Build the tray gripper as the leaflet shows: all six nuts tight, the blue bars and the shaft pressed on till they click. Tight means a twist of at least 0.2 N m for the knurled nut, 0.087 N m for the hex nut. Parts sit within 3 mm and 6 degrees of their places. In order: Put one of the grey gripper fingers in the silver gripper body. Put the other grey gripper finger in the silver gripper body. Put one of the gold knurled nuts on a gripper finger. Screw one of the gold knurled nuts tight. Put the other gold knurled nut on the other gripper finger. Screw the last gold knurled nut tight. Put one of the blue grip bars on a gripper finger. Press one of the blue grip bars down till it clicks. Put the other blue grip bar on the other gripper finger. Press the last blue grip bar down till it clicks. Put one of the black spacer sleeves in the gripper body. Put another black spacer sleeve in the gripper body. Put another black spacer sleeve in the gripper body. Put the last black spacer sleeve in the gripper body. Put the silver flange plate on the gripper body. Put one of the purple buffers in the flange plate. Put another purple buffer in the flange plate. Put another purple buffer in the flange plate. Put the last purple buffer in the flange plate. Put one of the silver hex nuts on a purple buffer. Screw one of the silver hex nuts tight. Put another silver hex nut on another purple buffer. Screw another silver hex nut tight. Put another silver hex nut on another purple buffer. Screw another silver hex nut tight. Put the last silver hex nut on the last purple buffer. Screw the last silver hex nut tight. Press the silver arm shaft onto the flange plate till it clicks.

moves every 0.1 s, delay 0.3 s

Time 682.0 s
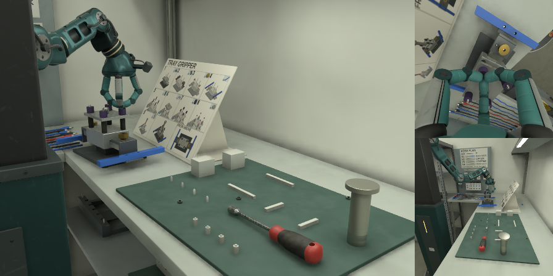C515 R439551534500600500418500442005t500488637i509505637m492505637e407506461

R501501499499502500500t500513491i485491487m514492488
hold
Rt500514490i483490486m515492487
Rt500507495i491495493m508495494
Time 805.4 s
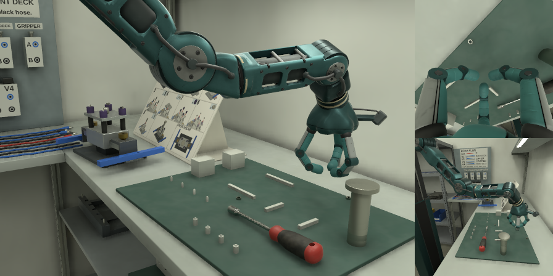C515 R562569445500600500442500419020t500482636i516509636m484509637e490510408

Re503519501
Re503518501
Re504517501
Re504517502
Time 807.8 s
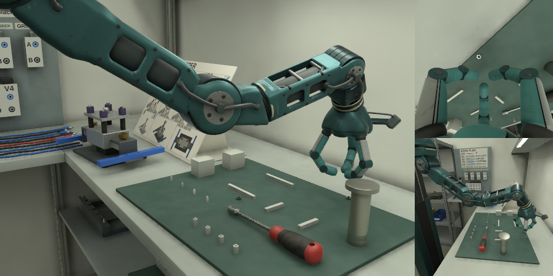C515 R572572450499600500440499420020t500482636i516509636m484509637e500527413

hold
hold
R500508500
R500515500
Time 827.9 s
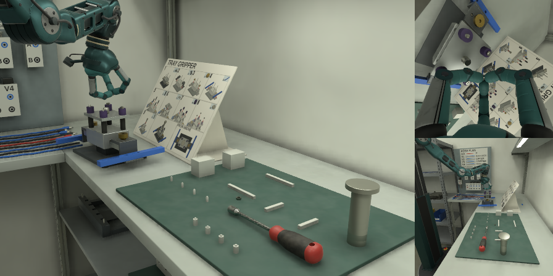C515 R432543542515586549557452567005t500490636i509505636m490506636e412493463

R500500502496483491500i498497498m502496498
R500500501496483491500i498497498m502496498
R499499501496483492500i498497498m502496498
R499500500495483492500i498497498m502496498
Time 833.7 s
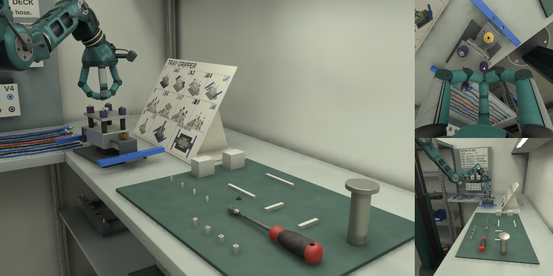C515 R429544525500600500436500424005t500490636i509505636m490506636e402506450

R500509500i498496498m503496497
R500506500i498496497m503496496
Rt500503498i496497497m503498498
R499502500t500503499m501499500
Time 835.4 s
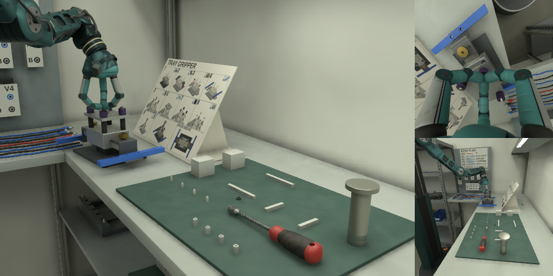C515 R429551525499600501411499546001t500490636i509505636m494503634e401493466

R500502502500519500500
R501502502500507500500
hold
hold
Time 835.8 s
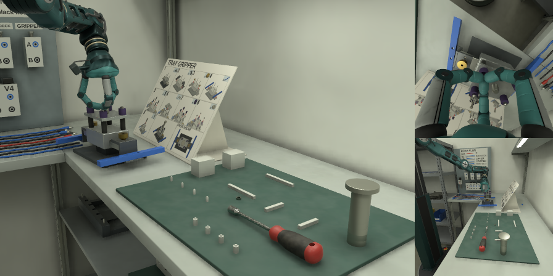C515 R428551525500600500449500586001t500490636i509505636m494503634e406478477

hold
R501502502500494501500t500503499i496498498m502499499
R501502502500489500500t500501500i499500500m501500500
R500502502500490500500t500499500i501500500m499500500
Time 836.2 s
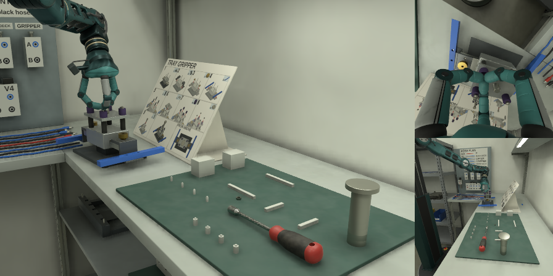C515 R428551525500600500452500588001t500490636i509505636m494503634e407475478

R500502502500494500500t500498500i502501500m498501500
R500502502500497500500t500497500i502501500m497501500
R500502501500497500500t500497500i503502500m497502500
R500501500500492500500t500496500i503502500m496502501
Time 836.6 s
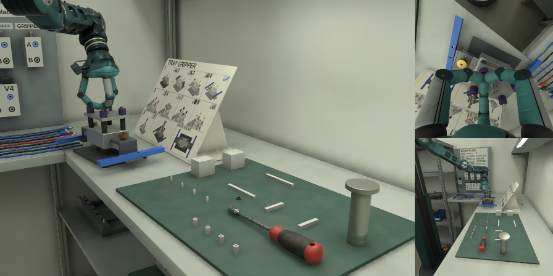C515 R429551525500600500442500582002t500490636i509505636m494503634e405479476

R500500499500487500500m496502501
R500499499500484500500t500499500m496502502
R500500500500484500500m497502502
R500500500500484500500
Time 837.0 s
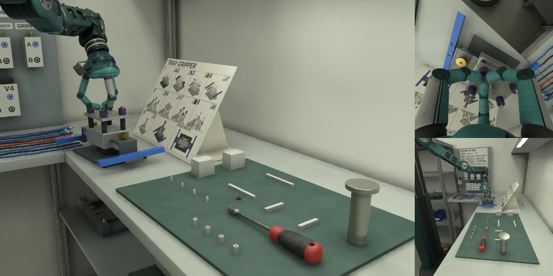C515 R429551525500600500435500576009t500486636i512507636m492505633e405481475

R500500500500481500500
R500500500500468500500m499501501
R500500500501454500500m499501501
R500500499501446499500
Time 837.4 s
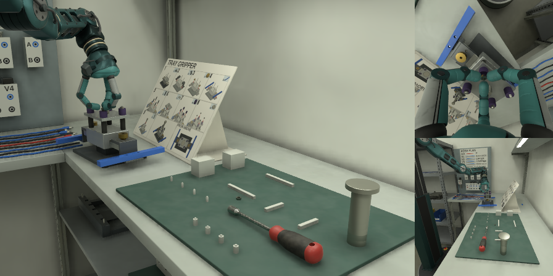C515 R429551525499600500419500559013t500485636i513508636m488507635e403487471

R500500499501444499500t500499500m499501501
R500500499500444500500t500499501
R500500499500444500500
R501500499500444500500
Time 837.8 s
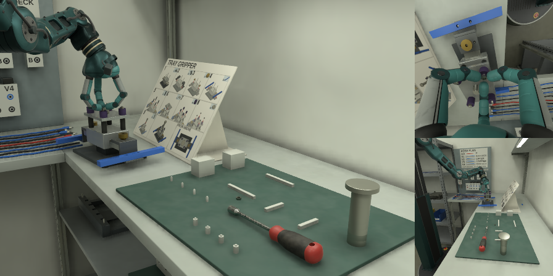C515 R429551525500600500400500497014t500485636i513508636m487507635e400498461

R501500500501448500500
R501500500501467500500
R501500500501487500500
hold
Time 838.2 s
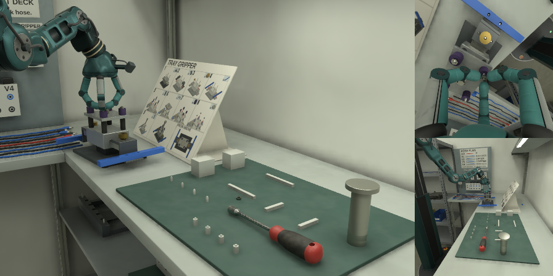C515 R429551525500600499432499426015t500484637i513508636m487508636e401506450

R500501500500500500500
hold
hold
R500501499
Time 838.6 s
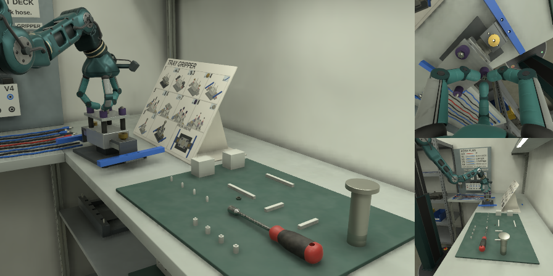C515 R429551525500600500449500414015t500484637i513508636m487508636e402507448

hold
hold
hold
Rt500505499i496498500m504498500
hold
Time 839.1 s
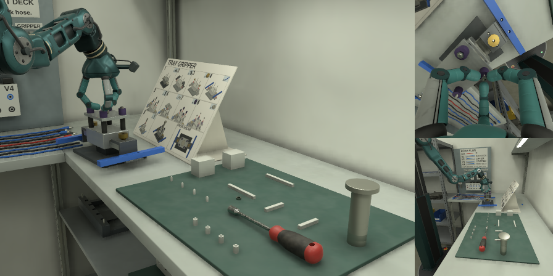C515 R429551525500600500449500414015t500484637i513508636m487508636e402507447

Rt500505500i496498500m504498500
Rt500504500i496498500m504498500
Rt500499500i499500500m501500500
R500500500500504500500t500501499i497498498m503498498
R500501500500524500500t500502498i495497496m504498496
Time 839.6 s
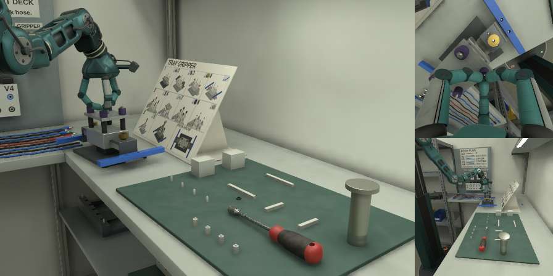C515 R429551525500600500449500414007t500489636i510506637m490506636e402507447

R500501500499544500500i496498496
R500500500499555500500t500503498i496497497m505497497
R500500501500558500500
R500500501500559500500
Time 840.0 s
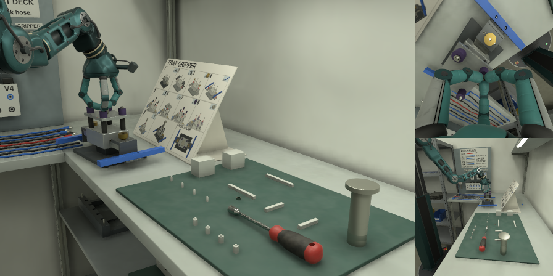C515 R429551525500600500431500428006t500489636i510506636m490506636e402507448

R500501501500559500500
R500501501499559500500
R500501501499557500500
R500501501499551500500
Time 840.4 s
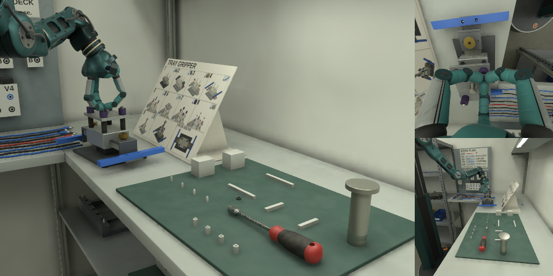C515 R429551525499600501400499501005t500489636i510505636m491505636e400500458

R500501501500546500500
R500501501500538501500
R500500501500522501500
hold
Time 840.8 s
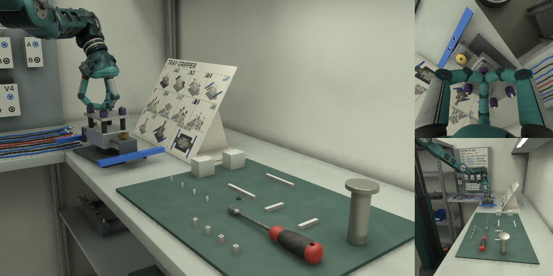C515 R429551525501600500430500571005t500489635i510506636m491505636e403486472

R500501500
hold
hold
Rt500502499i497498498m503498498
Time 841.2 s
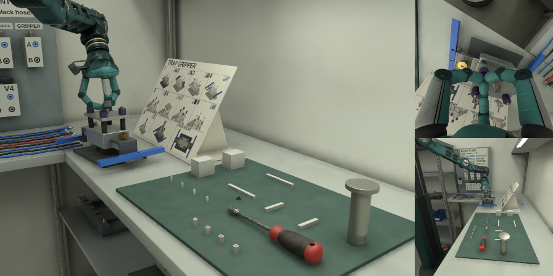C515 R429551525500600500451500587005t500489636i510506636m491505636e406475479

R500501501500499500500t500501500i499500500m501500500
R500501501500493500500t500499500i501500500m499500500
R500501500500487500500t500498500i502501500m498501500
R500501500500484500500t500497500i502501500
R500501500500483500500i503501500m497502500
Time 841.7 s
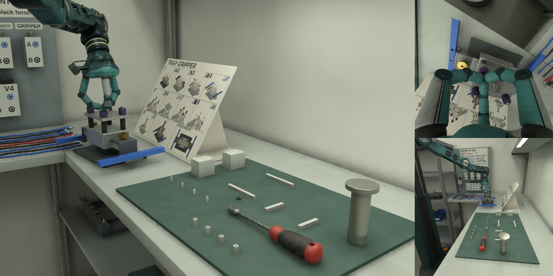C515 R429551525500600500451500587005t500489636i510506636m491505636e407475478

R500500500500483500500
R499500500500483500500t500499500
R499500500500483500500
R500500500500484500500
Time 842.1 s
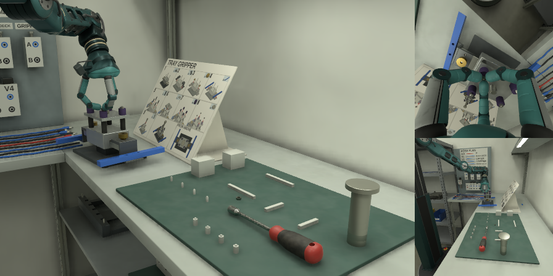C515 R429551525500600500434500575010t500487636i511507636m489506636e404482474

R501500500500484500500t500499501
R500500500501483500500
R500501500501483500500
R500500499500484500500
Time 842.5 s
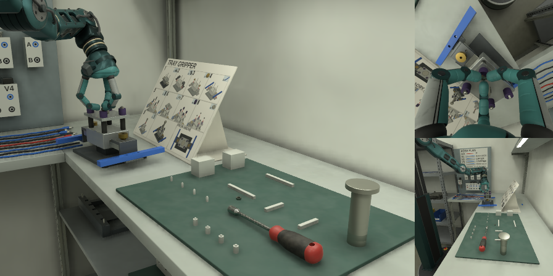C515 R429551525500600500418500557013t500486636i513507636m487507636e402487471

R500500500500484500500
R500500500500483500500
R500500500500483500500
R500500500500484500500
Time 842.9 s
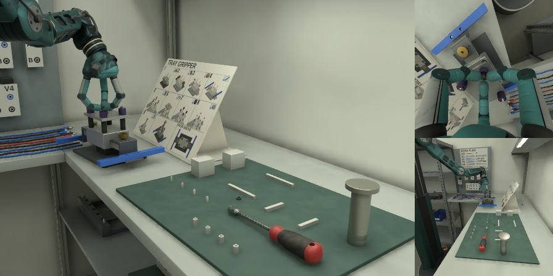C515 R429551525500600500407500536013t500485637i513507636m487507636e401493466

R500500500501484500500
R500500500501483500500
R500500500500483500500
R500500500500484500500
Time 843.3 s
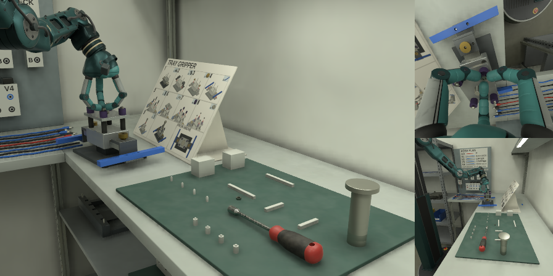C515 R429551525500600500401500513013t500485637i513507636m487507636e400496462

R500500500500484500500
R500501500500484500500
R500500500500483500500
R500500499500483500500
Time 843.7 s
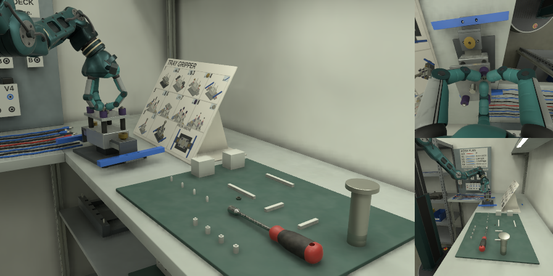C515 R429551525500600500401500489013t500485637i513507636m487507636e400500459

R501499499501484500500
R500500500501484500500
R500500500500483500500
R500500500500483500500
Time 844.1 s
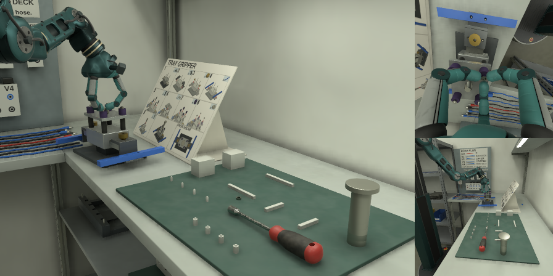C515 R429551525500600499406500465013t500485637i513507636m487507636e400503455

R500500500500484501500
R500500500500484501500
R500500500500484500500
R500500500501483500500
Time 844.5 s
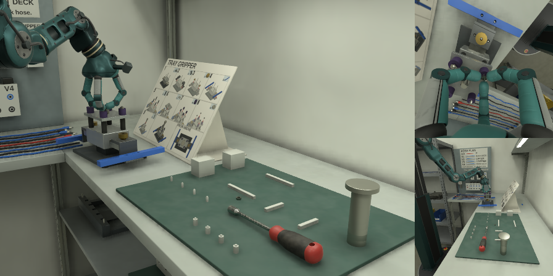C515 R429551525500600500417500444013t500485637i513507636m487507636e401505452

R500500500501483500500
R500500500500484500500
R500500500500484500500
R500500500500485500500
